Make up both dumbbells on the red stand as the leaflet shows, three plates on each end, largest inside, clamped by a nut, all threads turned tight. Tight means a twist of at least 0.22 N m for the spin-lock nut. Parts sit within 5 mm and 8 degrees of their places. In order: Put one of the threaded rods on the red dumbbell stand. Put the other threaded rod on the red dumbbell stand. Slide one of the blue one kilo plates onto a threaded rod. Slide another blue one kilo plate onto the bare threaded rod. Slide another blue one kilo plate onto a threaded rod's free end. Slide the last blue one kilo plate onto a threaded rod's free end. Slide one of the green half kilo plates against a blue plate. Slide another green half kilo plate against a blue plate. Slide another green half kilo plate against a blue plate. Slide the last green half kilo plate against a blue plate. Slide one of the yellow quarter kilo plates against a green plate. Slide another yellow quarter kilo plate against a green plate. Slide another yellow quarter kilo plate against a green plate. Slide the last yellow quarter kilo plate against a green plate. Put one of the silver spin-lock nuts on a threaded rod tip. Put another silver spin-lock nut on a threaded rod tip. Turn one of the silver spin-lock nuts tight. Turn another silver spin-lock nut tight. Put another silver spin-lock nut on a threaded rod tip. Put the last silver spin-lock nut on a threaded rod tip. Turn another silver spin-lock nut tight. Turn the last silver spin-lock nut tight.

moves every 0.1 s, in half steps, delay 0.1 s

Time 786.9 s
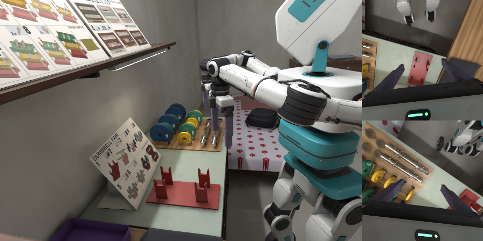C523 R527614535500600500519500402128e591549574 L526600430500600500518500402128e562547366

hold
B500500494
B500500479
L500500502 B500500461
R502500504 B500500449
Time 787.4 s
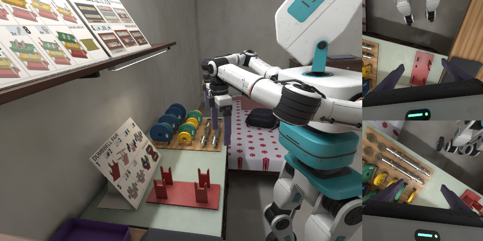C523 R531613539500600500514500401128e594549576 L526600435500600500514500401128e560547368

L500500504 B500500447
B500500455
L500500498 B500500470
B502500489
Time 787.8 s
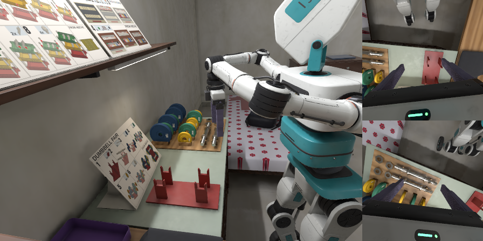C523 R546613554500600500500500400128e615550581 L525600452500600500499500400128e549547381

R498500498 L500500496 B512500500
B527500502
B541500500
R494504501 B550500500
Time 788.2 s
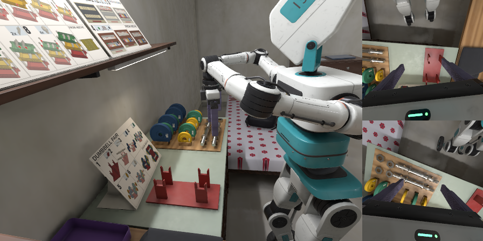C523 R542613554499600500499500400128e611550581 L521599452500600500499500400128e543547382

B551500500
B544500500
B530500500
B514500500
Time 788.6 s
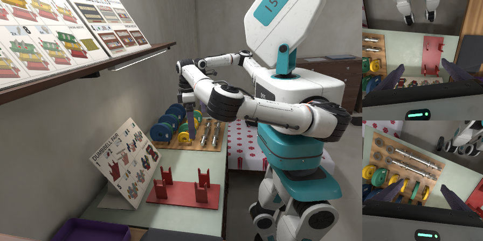C523 R517614555500600500499500400128e590549581 L496600452501600500499500400128e521547382

hold
hold
hold
hold
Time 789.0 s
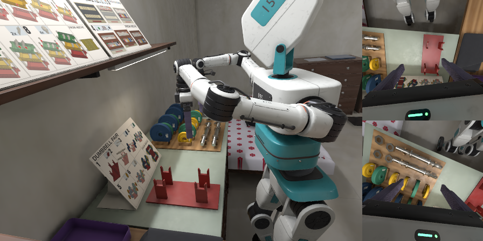C523 R516613555500600500499500400128e586549581 L495599452500600500499500400128e518547382

hold
hold
hold
B500500508
B500500523
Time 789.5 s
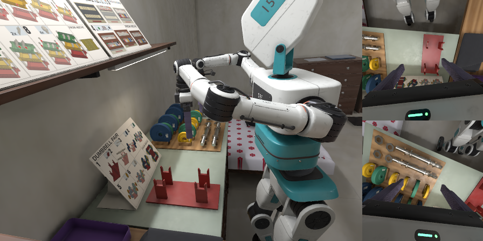C523 R516614555500600500499500400128e587549581 L495600452500600500499500400128e518547382

L500500498 B500500540
R498500496 B500500553
B500500560
L500500498 B500500561
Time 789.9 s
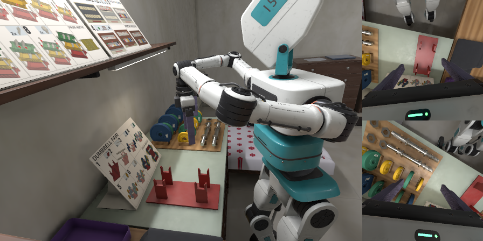C523 R502614542500600500512500401128e572549578 L495600437500600500512500401128e526547373

B500500554
B500500542
B500500525
R500500502 L500500504
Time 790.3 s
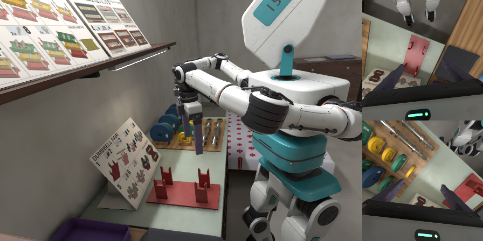C523 R489614525500600500527500404128e550549571 L498600421500600500527500404128e539547360

R500500504
hold
L500500500
hold
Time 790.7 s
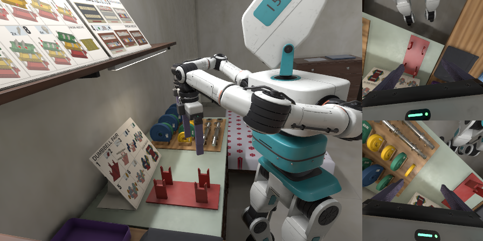C523 R489614525500600500527500404128e549549570 L498600421500600500527500404128e540547360

hold
hold
R500504500 L500504500
R500514500e500514500 L500514500e500514500
R500530500e500530500 L500530500e500532500
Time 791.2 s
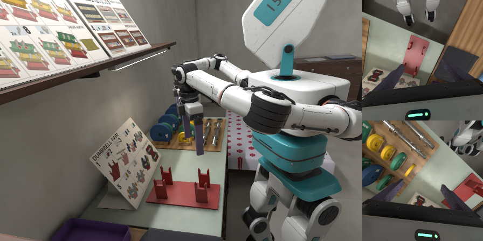C523 R489614525500600500527500404128e549549570 L498600421500600500527500404128e540547360

R500538500e500540500 L500538500e500540500
R500534500e500536500 L500534500e500536500
R500522500e500524500 L500522500e500524500
R500508500 Le502506500
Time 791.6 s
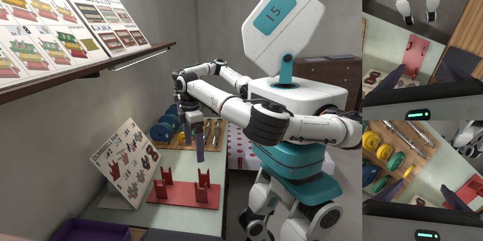C523 R489622525500600500527500404128e549557570 L498608421500600500527500404128e540555360

hold
hold
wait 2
R500500502
R500498504502498500500
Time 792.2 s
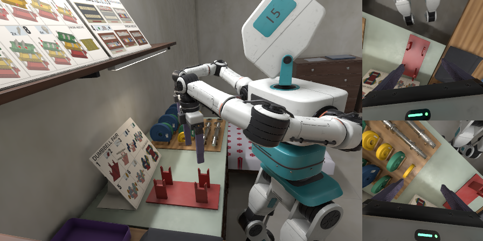C523 R489622525500600500527500404128e549558570 L498608421500600500527500404128e540556360

R503496508504494502500e506490499
R503492512504490502500e510490501
R506490517506488501500e512484499
R507488523508486501500e514482498
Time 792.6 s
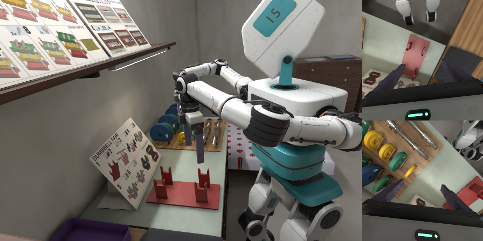C523 R489622526499600502530502405128e550557570 L498608421500600500527500404128e540556360

R509484527510482501500e518482500
R514482533512480501500e522480500
R516480538514480500500e528478501
R519480544514480500500e532478500
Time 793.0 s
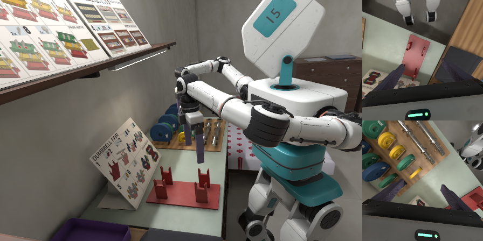C523 R491618532497600509544510411128e554553570 L498608421500600500527500404128e540556360

R523480548514478498500e538478502
R528478551514478496500e544480501
R532478555514478496500e551484502
R538482556511480495500
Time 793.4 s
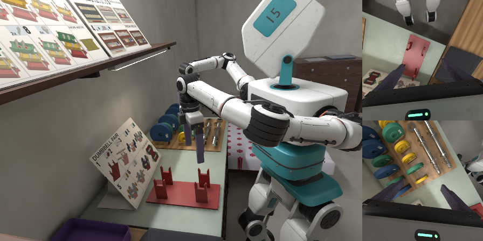C523 R496613543496598519558518420128e563549571 L498608421500600500527500404128e540556360

R545486557509480493500
R550490555509480493500e563500503
R554494552507482491500e563510505
R556500548503482492500e563516503
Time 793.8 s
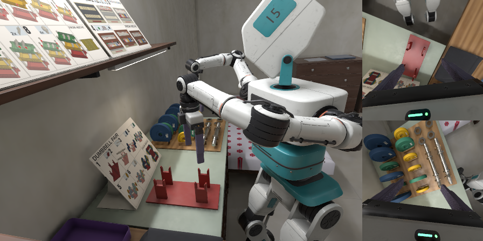C523 R506610555496597525571521432128e576547571 L498608421500600500527500404128e540556360

R557508542499482492500e567524503
R560516536497482490500e563528501
R559522528495482491500e558534500
R554526518493482491500e554540500
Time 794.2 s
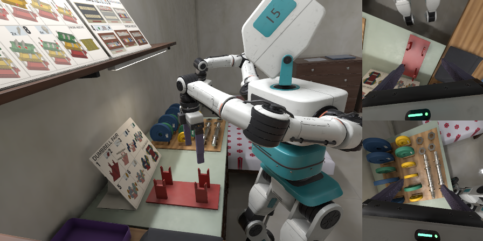C523 R519612565498597524581516443128e591553572 L498608421500600500527500404128e540556360

R549532511489482493500e548544499
R547536505487482493500e546546497
R542536497487482495500e540546496
R535536492487484495500e534546496
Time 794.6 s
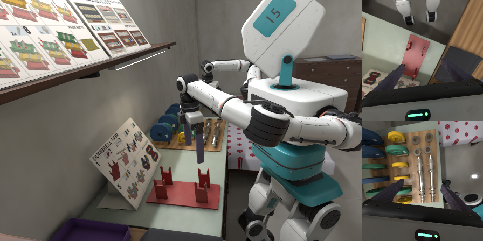C523 R530619568500599516589508455128e603562572 L498608421500600500527500404128e540556360

R529534489488484497500e528544495
R523532485488484499500e523540493
R518528484490486499500e518540496
R515524486492488499500e514534496
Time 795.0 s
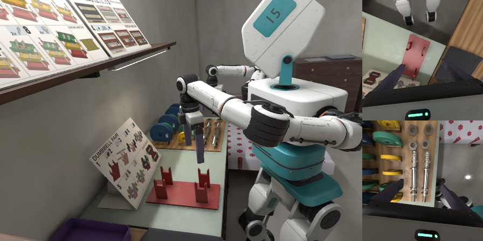C523 R537626565500600507594502466128e610572570 L498608421500600500527500404128e540556360

R511518489492492499500e510524497
R507512489494494501500e508518497
R503508494496496500500
hold
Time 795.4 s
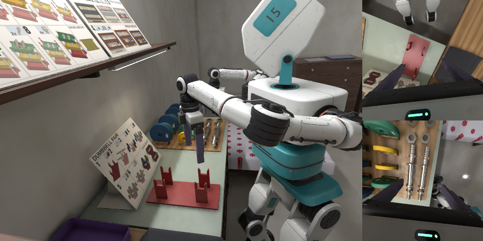C523 R539631562500600501596500473128e613578569 L498608421500600500527500404128e540555360

hold
hold
R494520501499500492460 L507500493504494500460
R490546503496500484460 L514500484510488497460
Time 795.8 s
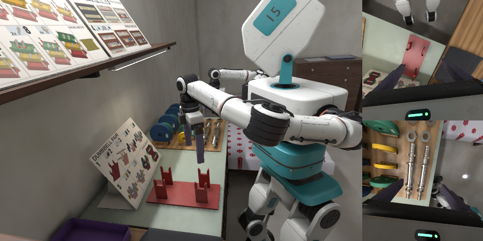C523 R539632562501600500596499474128e613578569 L498608421500600500528500404128e540555360

R488570503493500477460 L521500475517480494460
R488578503493500475500 L529500469523474491500
R492558503496500484460e454504517 L532500466525472491500
R498528500499500494460e483508506 L532498464523472491460
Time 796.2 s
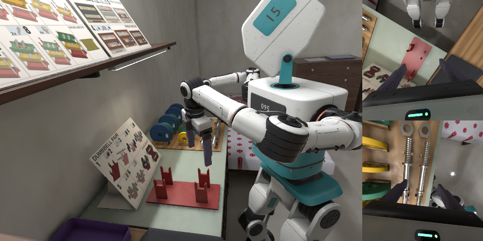C523 R537647563518598495595481474092e601576575 L504608415503599515544512411103e544558348

R500508500502500500466 L534498464523472491472
R500502500 L532500464525472489500
R500500498500500500500 L528496467525472491500
R500500500 L530498466523472491500
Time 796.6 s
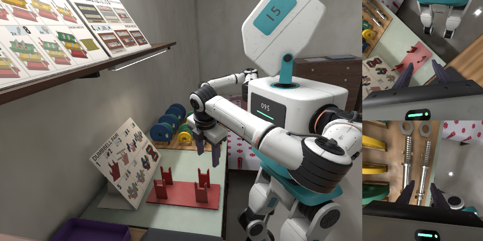C523 R537649563519598495594480474054e598577575 L511608407504594534563524426064e555564332

L530496464523472491500
L530496464525472491500
L528496465525472491500
L528498465523472491500
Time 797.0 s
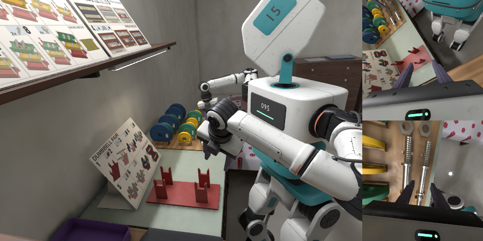C523 R537649563520598495594480474054e598576575 L517607399499586551579532448064e570571319

L528496465523472491500
L528496463523472491500
L526496463525472491500
L526496463525472491500
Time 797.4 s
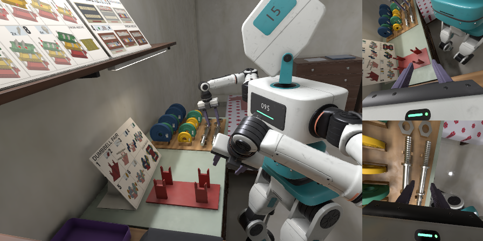C523 R537649563519598495594480474054e598577575 L523606392492577563589534469064e588576310

L526496463523472491500
L528496461523472491500
L528496461525472491500
L526496461525472491500
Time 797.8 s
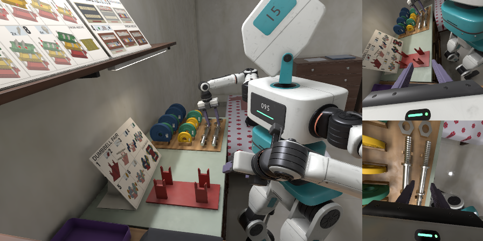C523 R537649563519598495594480474054e598577575 L530605383480563575595531499064e610579307

L526496461523472491500
L526494461523472491500
L526494459523472491500e585492521
L526496459523472491500e580492527
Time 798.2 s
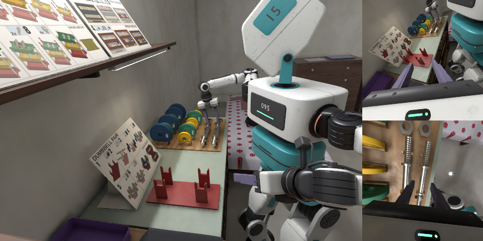C523 R537649563519598495594480474054e598577575 L535604374466550580594523526064e630577310

L524496459523472493500e572492530
L526496459523472493500
L525496457525472491500
L524496459523474491500
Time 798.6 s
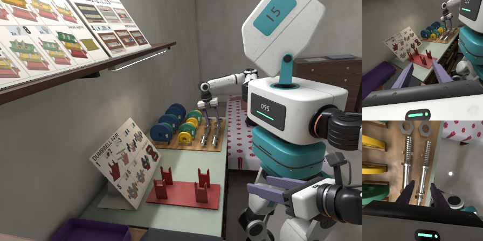C523 R537649563519598495594480474054e598577575 L541603364451538578586511549064e647575317

L518498466517480494500
L513498476512486497500
L507500489508492497500
L502500498
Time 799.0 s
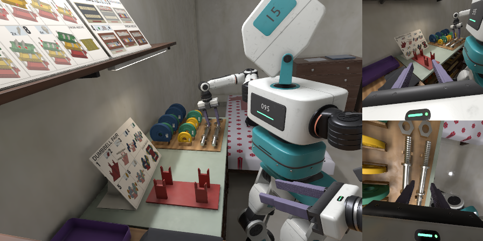C523 R537649563519598495594480474054e598577575 L545603358442531575579501561064e657573324

hold
hold
R503520494
R509544489
R513566490
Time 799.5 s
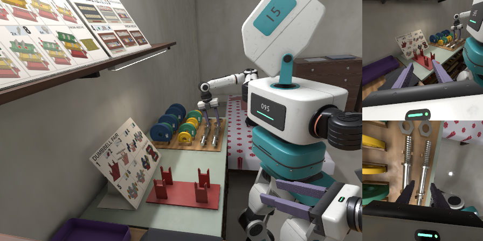C523 R537651562520598495594480474054e598577575 L545603358441530575579500562064e657573324

R515578494
R512562497500498502500
R506536499
R504516500
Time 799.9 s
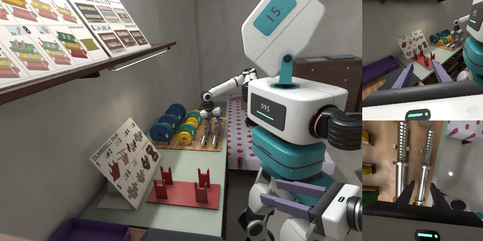C523 R540664561520598495594479474054e597576576 L545603358441530575579500562064e657573324

hold
hold
R500500500500502500460
Re502508500
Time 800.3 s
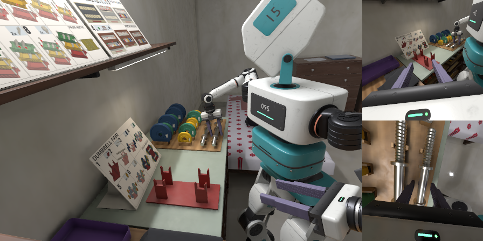C523 R540667561519598495595480475054e597576575 L545603358441530575579500562064e657573324

hold
hold
hold
hold
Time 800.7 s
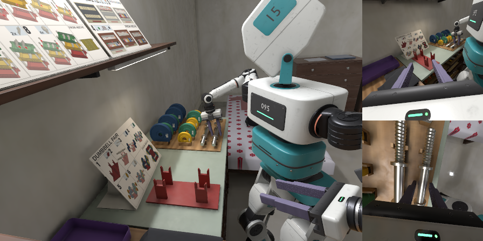C523 R540667561519598495595480474033e598577575 L545603358441530575579500562064e657573324

hold
hold
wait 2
R500480498
R497458492
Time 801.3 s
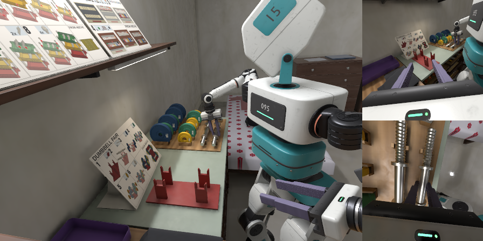C523 R540667561519598495595481474028e598577575 L545603358441530575579500562064e657573324

R485440474500498500500
R469436453500498502500
R454438433500498504500e457512511
R447450419500500504500
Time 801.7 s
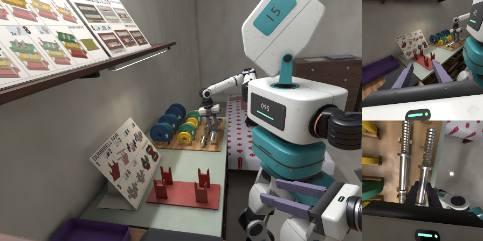C523 R536656554518598495595481474028e596576576 L545602358441530575579500562064e657573324

R444466414500500504500
R442474414500498504500
R442476414498498504500
R442476412498498504500
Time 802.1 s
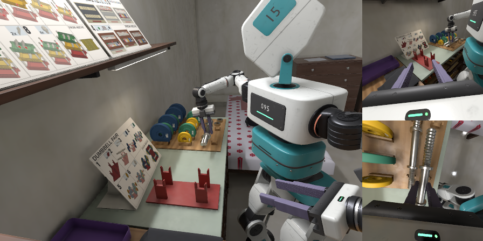C523 R523650535515599497595484475028e578578578 L545603358441530575579500562064e657573324

R442476412500498504500
R442476412501498506500
R444478414
R444476414498500504500
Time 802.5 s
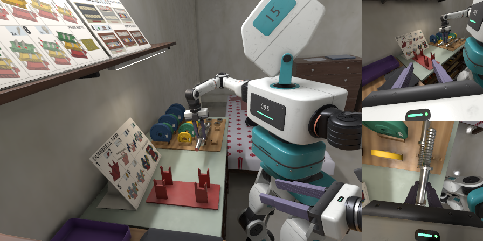C523 R510646516512599498596487475028e554578575 L545603358441530575579500562064e657573324

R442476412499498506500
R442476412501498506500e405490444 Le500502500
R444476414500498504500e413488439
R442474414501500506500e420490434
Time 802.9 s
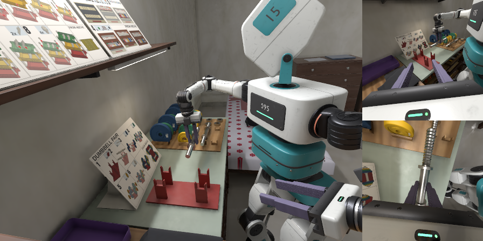C523 R498643496510600498597490476028e532578564 L545603358441530575579500562064e657573324

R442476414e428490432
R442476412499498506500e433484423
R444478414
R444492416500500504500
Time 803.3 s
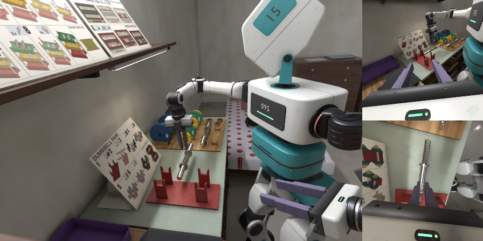C523 R485638477506600498597493477014e515575548 L545603358441530575579500562064e657573324

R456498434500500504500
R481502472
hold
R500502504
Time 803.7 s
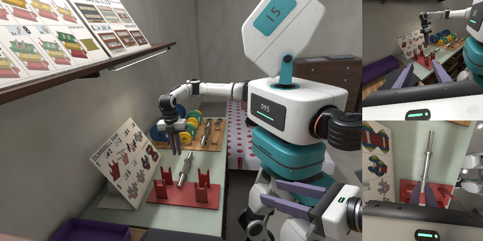C523 R478637466505600499597495477014e506574534 L545603358441530575579500562064e657574324

hold
R500500500500500500540
R505508508500500500540
R510520519500500502540
